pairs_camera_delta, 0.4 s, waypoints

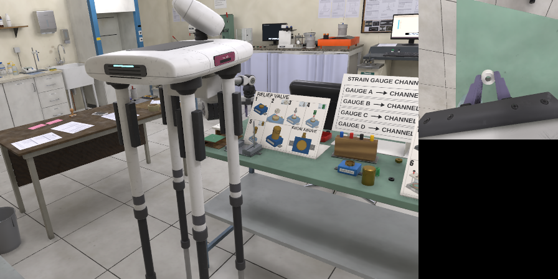R 256 -157 2155, 6 93 35, 96 4 -27, 25. Base. Camera 696, -7 -93 -35

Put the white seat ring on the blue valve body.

position x=+20 y=-106 z=-105 rotation rx=-0.3 ry=-4.5 rz=-2.0 grip=-4
